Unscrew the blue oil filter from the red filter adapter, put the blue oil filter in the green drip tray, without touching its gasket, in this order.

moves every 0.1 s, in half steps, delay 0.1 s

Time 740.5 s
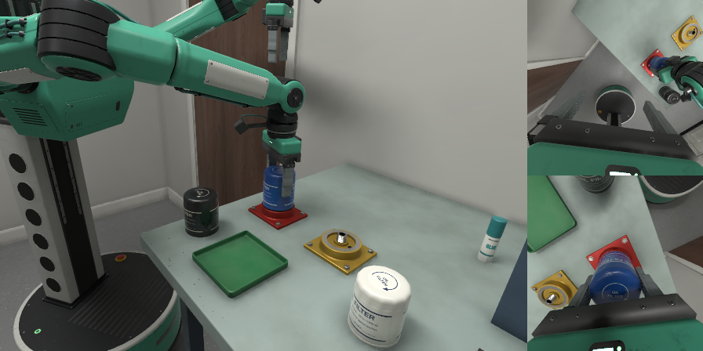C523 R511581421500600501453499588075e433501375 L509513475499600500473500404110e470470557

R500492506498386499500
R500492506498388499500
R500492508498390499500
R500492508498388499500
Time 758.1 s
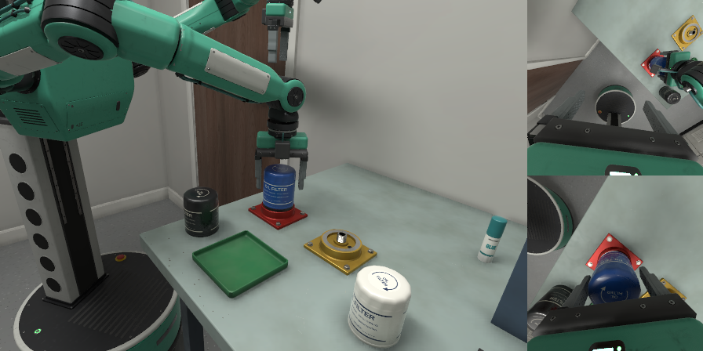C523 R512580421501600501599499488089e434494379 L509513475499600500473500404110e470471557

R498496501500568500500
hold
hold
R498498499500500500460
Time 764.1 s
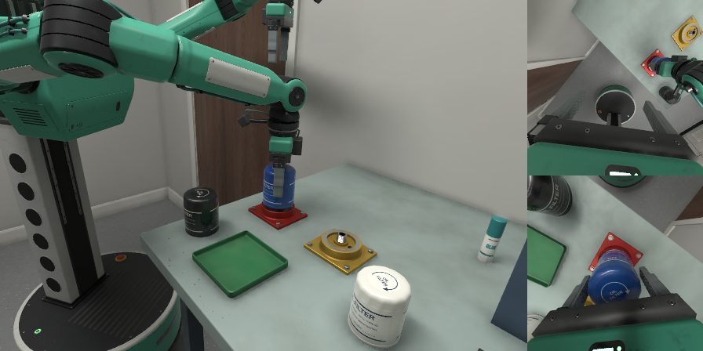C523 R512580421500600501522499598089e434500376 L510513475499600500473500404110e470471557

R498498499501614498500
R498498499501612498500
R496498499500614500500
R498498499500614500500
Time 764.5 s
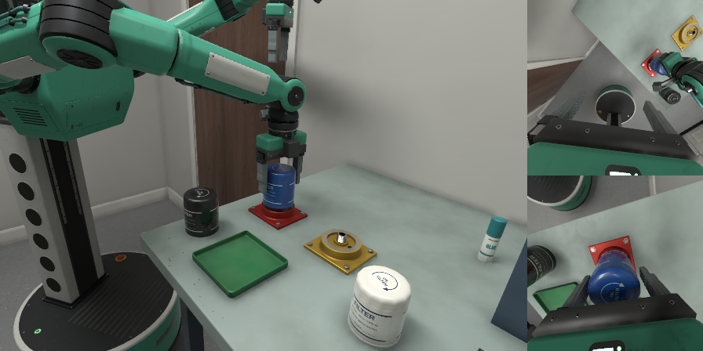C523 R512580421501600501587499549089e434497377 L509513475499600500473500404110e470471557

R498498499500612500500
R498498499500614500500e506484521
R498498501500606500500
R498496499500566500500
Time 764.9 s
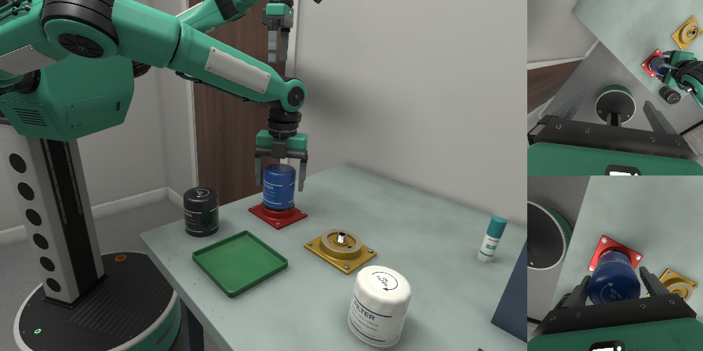C523 R512580421500600501592500460089e434492381 L510513475499600500473500404110e470471557

R498498499500526500500
R498498499
R498498501500500500460
R498498501500498500460
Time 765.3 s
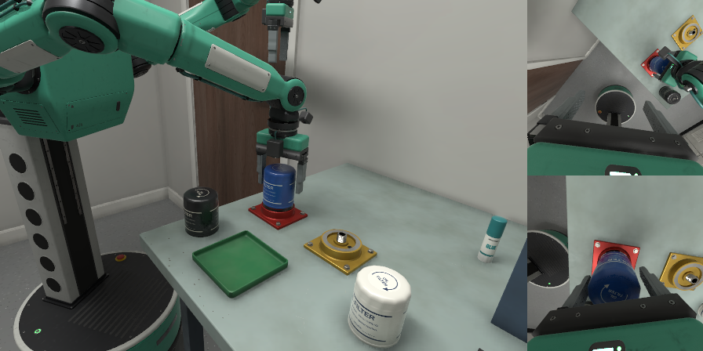C523 R512580421500600501586500450089e434491381 L510513475499600500473500404110e470471557

R498498501500498500460
R499498498501500498460
R499498498501492498490
R499496498500454500490
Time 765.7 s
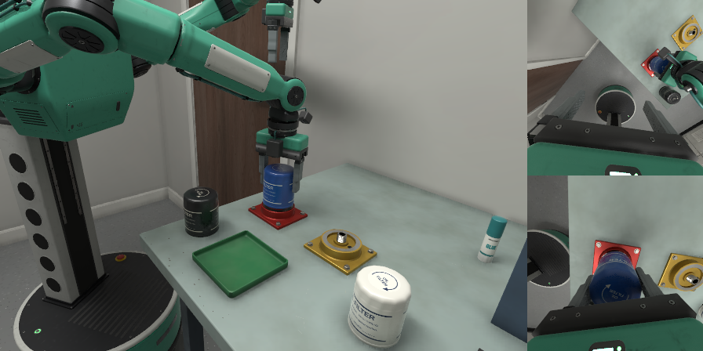C523 R512580421500600501588501452075e434491381 L510513475499600500473499404110e470471557

R499496498500412500490
R501496498500390500500
R501496498500386500500
R501494498500384500500
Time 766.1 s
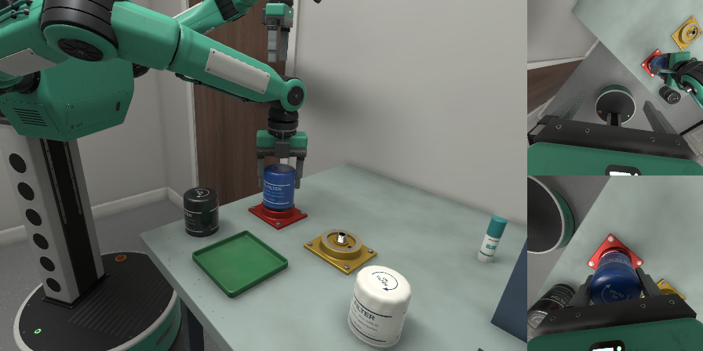C523 R512580421500600501599500511075e434494379 L509513475499600500473500404110e470471557

R501494498500386500500
R502494499500386500500e502516499
R502494499500386500500
R502492499500384500500
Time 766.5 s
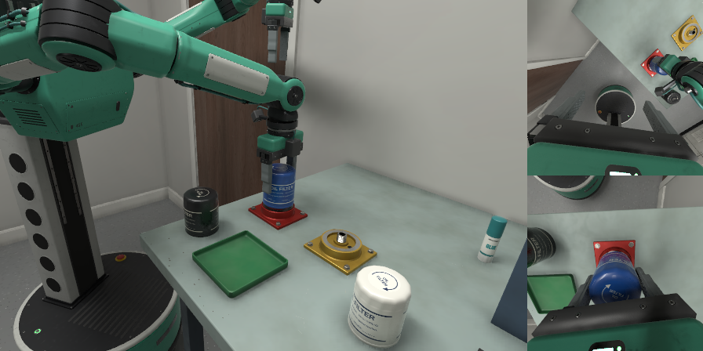C523 R511580421500600501550499587075e434498376 L509512475499600500473500404110e470471557

R502492501498384499500
R502492501498384499500
R504492501498384499500
R503490503498386499500
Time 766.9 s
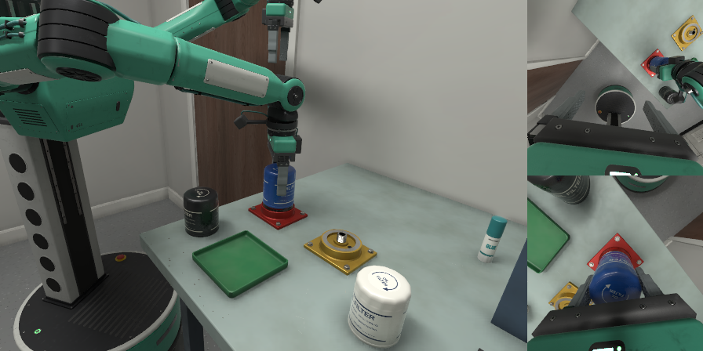C523 R511580421500600501468499595075e433502374 L509513475499600500473500404110e470471557

R503490503498388499500e505510506
R503490503498386499500e505508506
R503490503498386499500e505510506
R503490505498384499500e505512506
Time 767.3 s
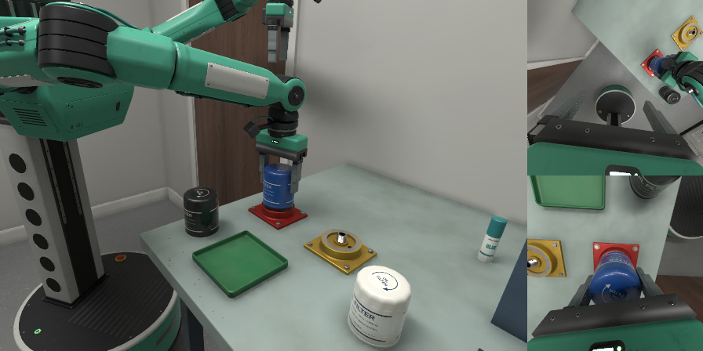C523 R511580421500600501414499550075e433504374 L509512475499600500473500404110e470471557

R501490504500386500500e505510506
R501490504500384500500e503514503
R500490506500386500500e503516503
R500490506500386500500e505512506
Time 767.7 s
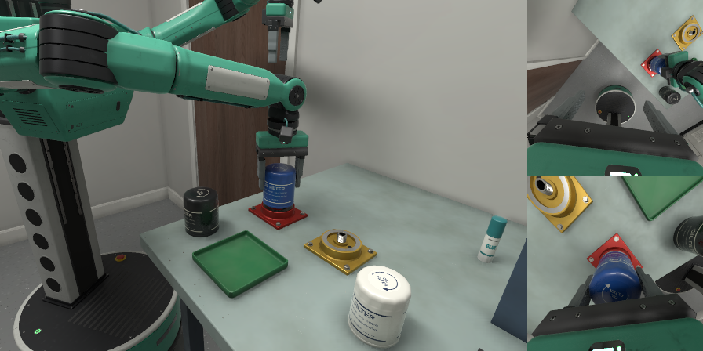C523 R512580420500600501408500460075e433507373 L510513475499600500473500404110e470471557

R500490506500386500500
R498490506500386500500
R498490506500384500500
R498490506500384500500
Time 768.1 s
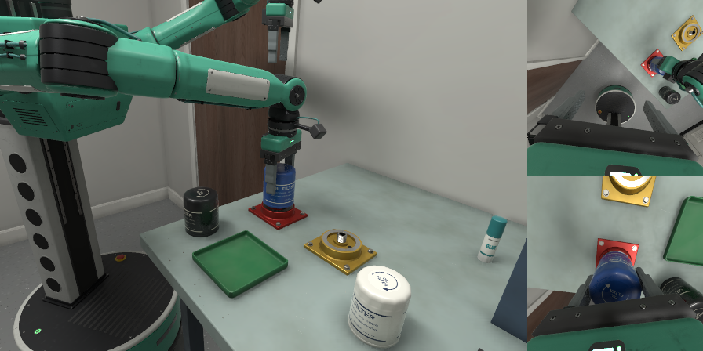C523 R512579421500600501468501405075e433509372 L510513475499600500473500404110e470471557

R499490504500392500500
R497490503500432500500
hold
hold
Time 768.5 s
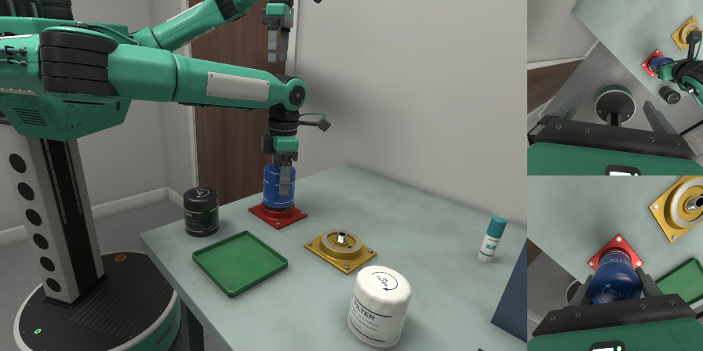C523 R512579421500600501518501402075e433510372 L510513475499600500473500404110e470471557

hold
R497494503500498500514
R497498503500506500500
R498500501500546500500e507498511
R498502499500588500500
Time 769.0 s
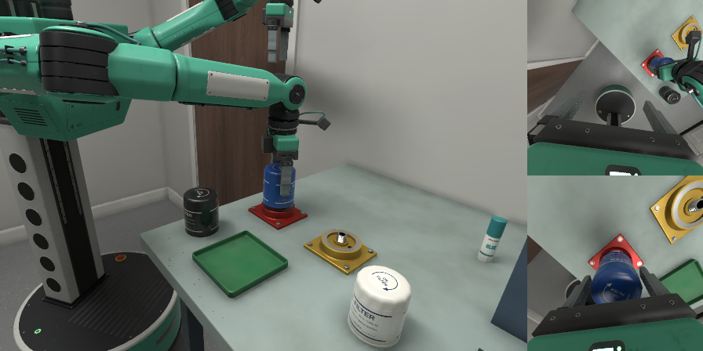C523 R512579421500600501513501401089e433510373 L509512475499600500473500404110e470471557

R499500498500608500500
R498500499500614500500
R498500501500612500500
R498498501500612500500e503488509
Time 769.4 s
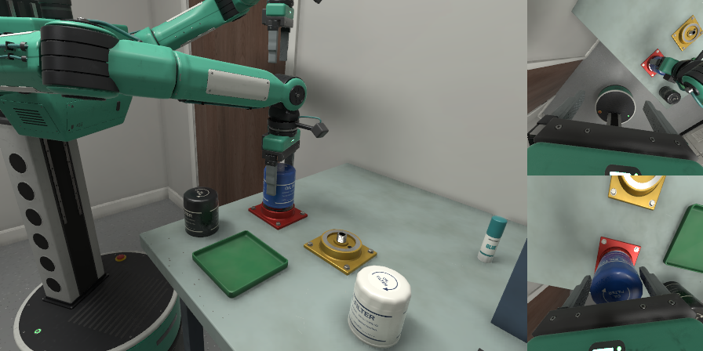C523 R512579421500600501439501421089e434508373 L510513475499600500473500404110e470471557

R496498499501612498500
R498496499501614498500
R496498499500614500500
R498498499500614500500
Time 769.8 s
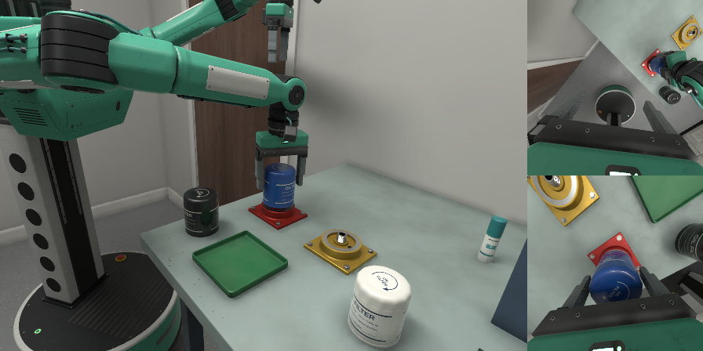C523 R512580421500600501402500481089e433506373 L509513475499600500473500404110e470471557

R498498499501614498500
R498498499501612498500e505490510
R498498499500612500500
R498496501501612498500
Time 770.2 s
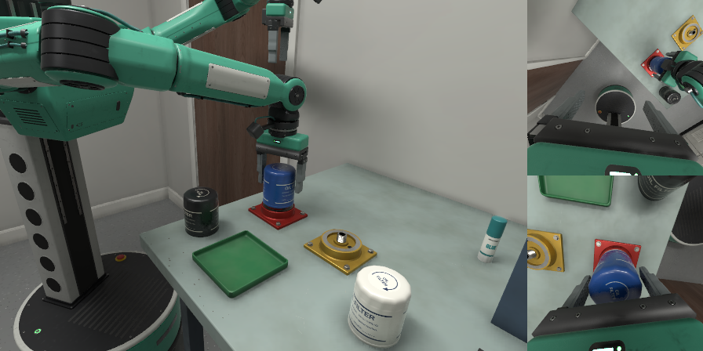C523 R512580421500600501427500569089e434503375 L509513475499600500473500404110e470471557

R498498501501612498500
R498498499500614500500
R498498499500612500500e506488514
R498496501501614498500
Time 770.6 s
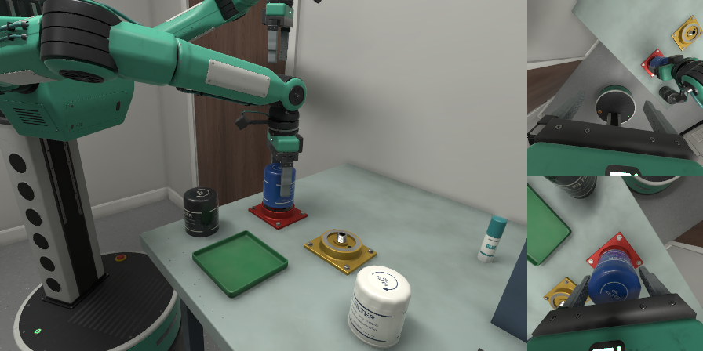C523 R512580421500600501491499600089e434502375 L509513475499600500473500404110e470471557

R498496501501614498500
R496498499500614500500
R499498498500612500500
R498498499501612498500e504486514
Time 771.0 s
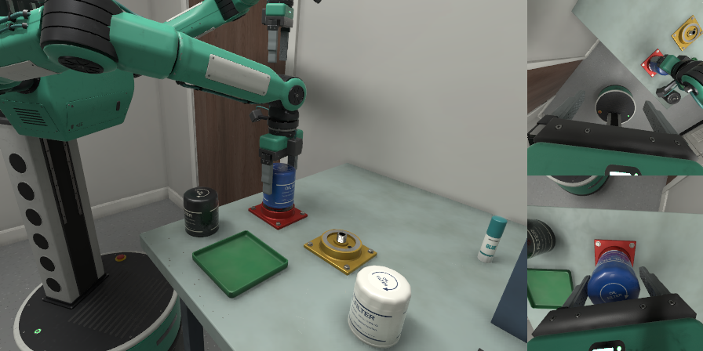C523 R512579421500600500575500566089e434497377 L509513475499600500473500404110e470471557

R496498501501614498500
R498496501500612500500
R498498499502612501500
R498498499502606501500
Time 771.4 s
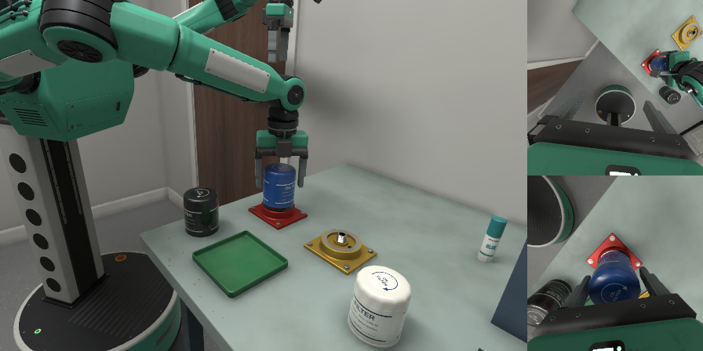C523 R512580421500600501599500489089e434494379 L509513475499600500473500404110e470471557

R498498499500566500500
hold
R496498499500504500500
R496498499500500500460
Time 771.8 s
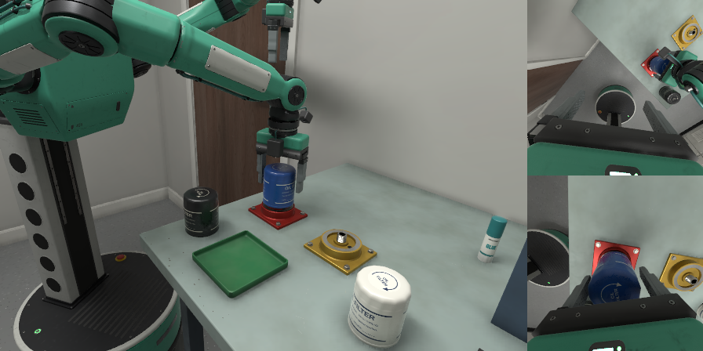C523 R512580421500600501587500451089e434492380 L509513475499600500473500404110e470471557

R498498499500500500460
R498498501500498500460
R500498500501500498490
R500498500501492498490
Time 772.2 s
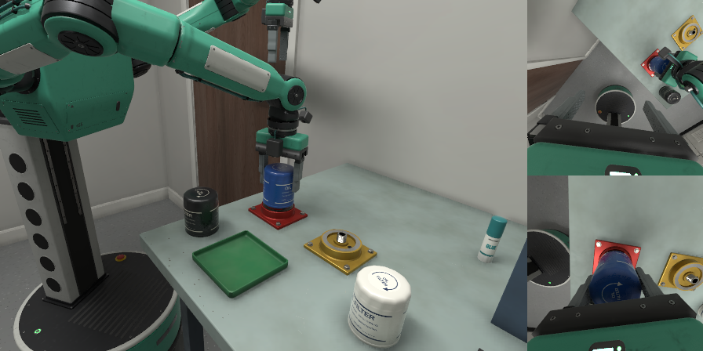C523 R512580421500600501587501451075e434492380 L509513475499600500473500404110e470471557

R500496500500454500490
R500496500498412499500
R500496500500390500500e502520494
R500496500500384500500
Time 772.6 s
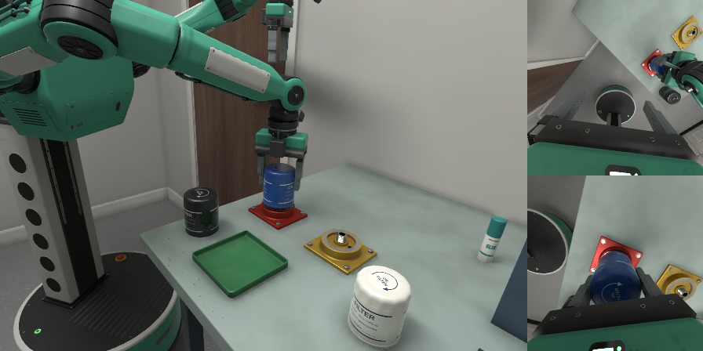C523 R512580421500600501598500480075e434494379 L509513475499600500473500404110e470471557

R500494500500384500500
R500494500500386500500
R500494500500386500500
R502494501500386500500
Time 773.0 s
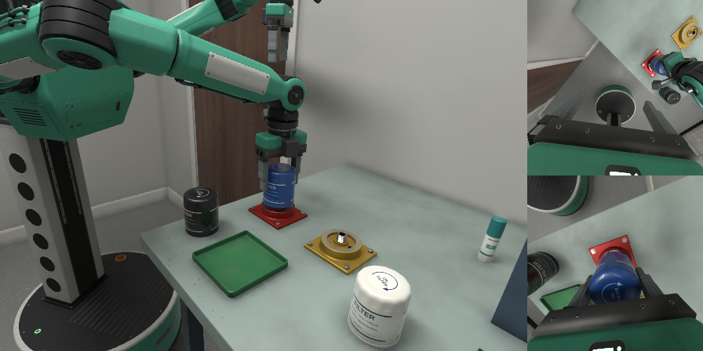C523 R511579421500600501574499568075e434498376 L509513475499600500473500404110e470471557

R502492501500386500500e504516501
R502492501498386499500e503510503
R502492501498386499500
R501492502498384499500
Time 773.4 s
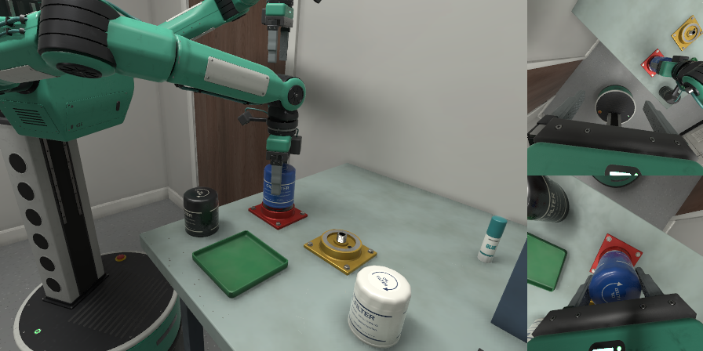C523 R511579421500600501510499599075e433500375 L509513475499600500473500404110e470471557

R501490502498386499500
R501490502498386499500
R501490502498386499500
R501490502498386499500
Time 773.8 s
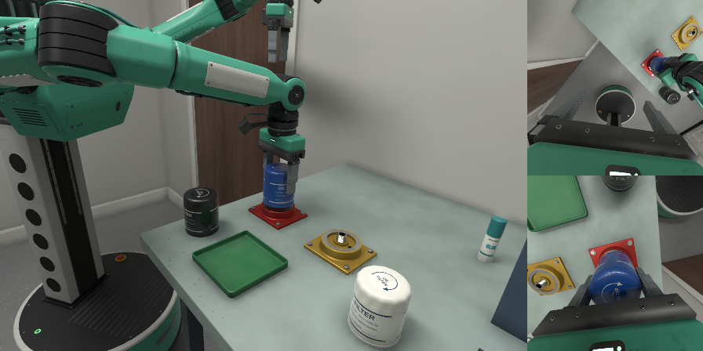C523 R511579421500600501433499574075e433504374 L510513475499600500473500404110e470471557

R501490502498384499500e505510506
R501490504498384499500e506506508
R501490504500386500500e503508505
R501490504500386500500e505512506
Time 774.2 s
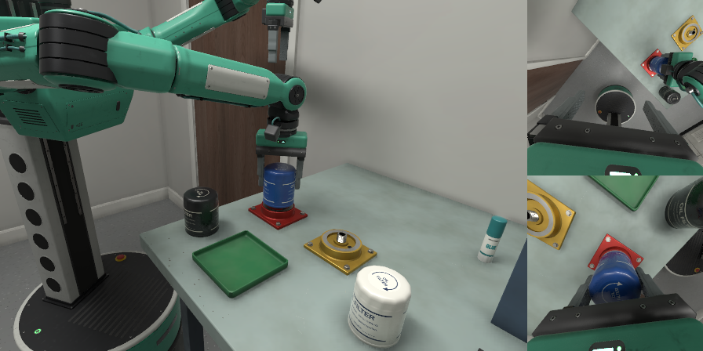C523 R512579421500600501400500490075e433506373 L510513475499600500473500404110e470471557

R501490504500384500500e505512506
R501490504500384500500e505512506
R499490504500384500500e505508506
R499492504500384500500
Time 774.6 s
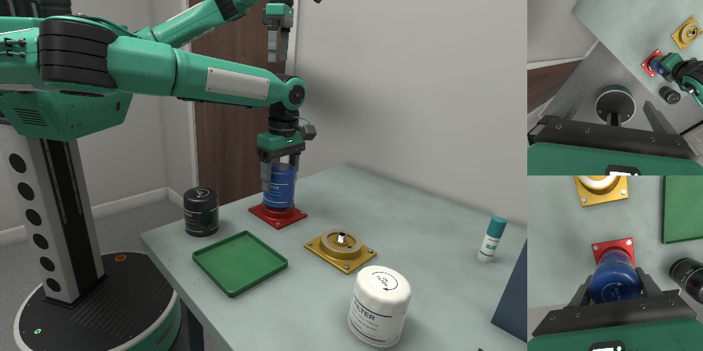C523 R512579421500600501440501420075e433508373 L509513475499600500473500404110e470471557

R499494502500386500500
R498496499500396500500
R496496501500434500500
hold
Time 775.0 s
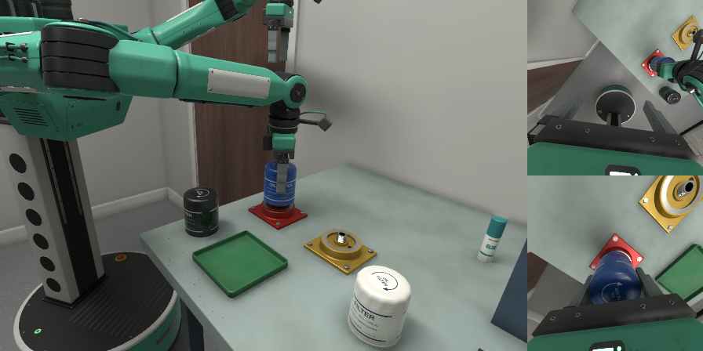C523 R512578421500600501508501400075e433509373 L510513475499600500473500404110e470471557

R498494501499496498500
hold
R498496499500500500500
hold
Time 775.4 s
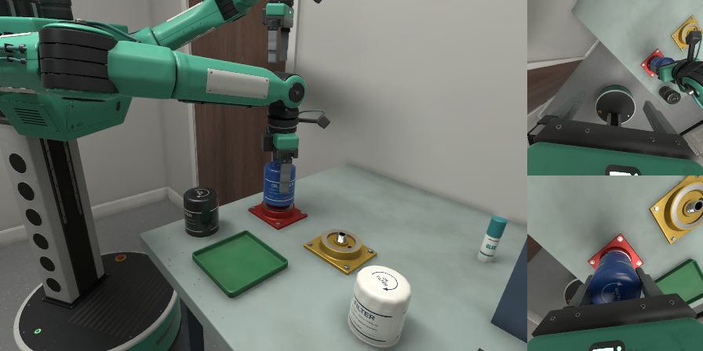C523 R512578421501600501519500402075e433509372 L509513475499600500473500404110e470471557

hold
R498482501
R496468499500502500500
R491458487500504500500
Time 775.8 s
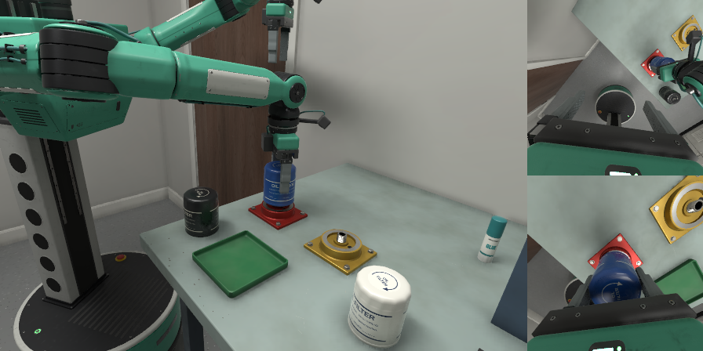C523 R512576421500600501519501402075e433508372 L510513475499600500473500404110e470471557

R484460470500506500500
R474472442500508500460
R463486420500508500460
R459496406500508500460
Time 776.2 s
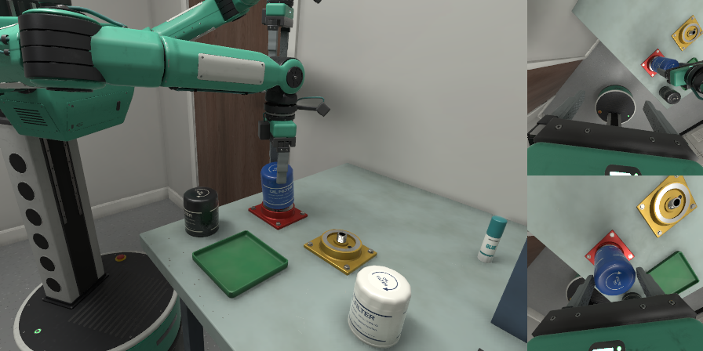C523 R508570413501600501514501401074e427505363 L509513475499600500473499404110e470471557

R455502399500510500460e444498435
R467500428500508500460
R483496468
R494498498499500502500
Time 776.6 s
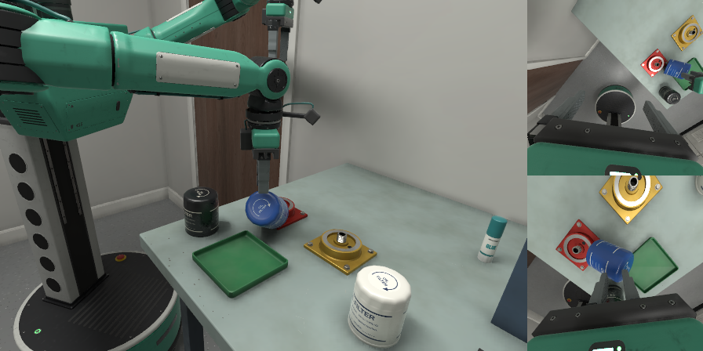C523 R501570396501600501509501400015e418504354 L509513474499600500473500404110e470471557

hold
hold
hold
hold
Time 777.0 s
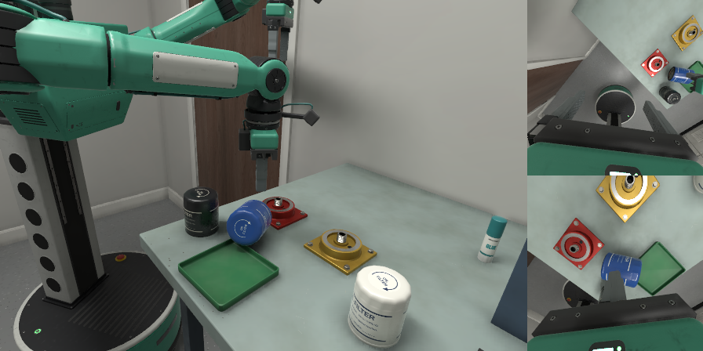C523 R501570396500600501509501400000e418504354 L510513475499600500473500404110e470471557

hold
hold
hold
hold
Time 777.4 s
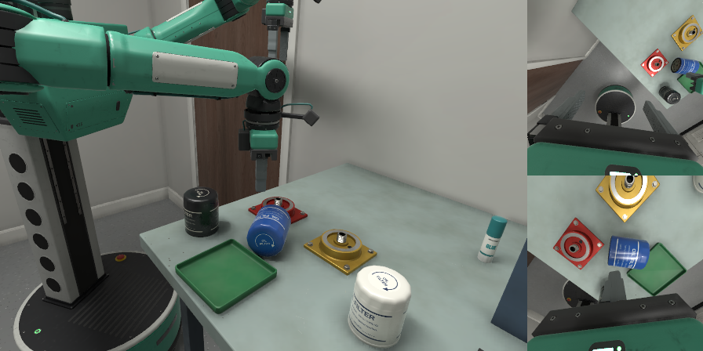C523 R501570396500600501509501400000e418504354 L509513475499600500473500404110e470471557

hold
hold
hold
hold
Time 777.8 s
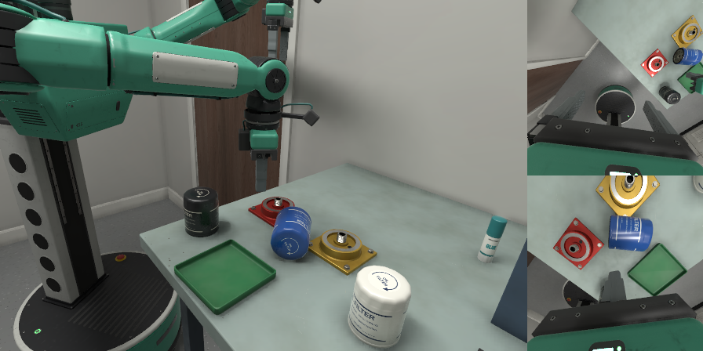C523 R501570396500600501509501400000e418504354 L509513475499600500473500404110e470471557

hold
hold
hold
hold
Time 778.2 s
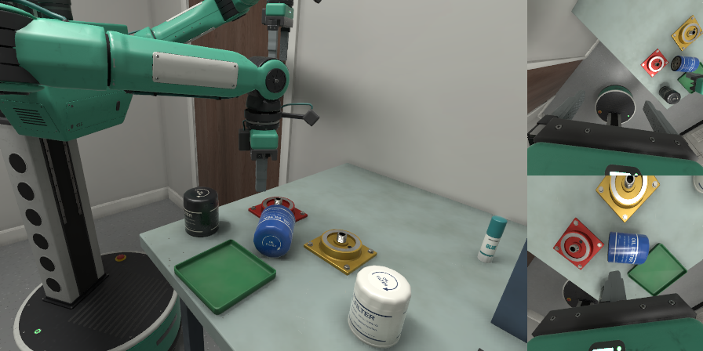C523 R501570396500600501509501400000e418504354 L509513475499600500473500404110e470471557

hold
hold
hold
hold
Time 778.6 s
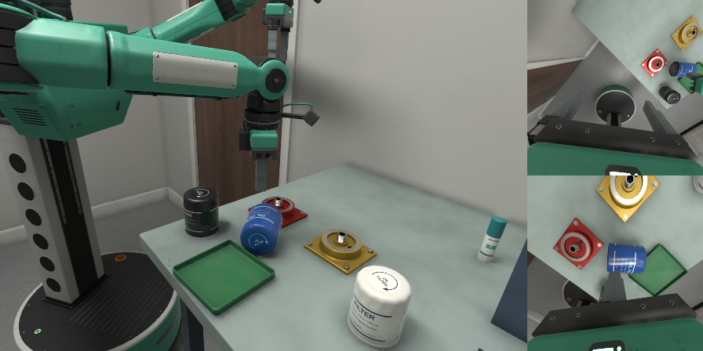C523 R501570396500600501509501400000e418504354 L509513475499600500473500404110e470471557

hold
R497498495506514500540
R497498491515532498540
R496500484523548501540
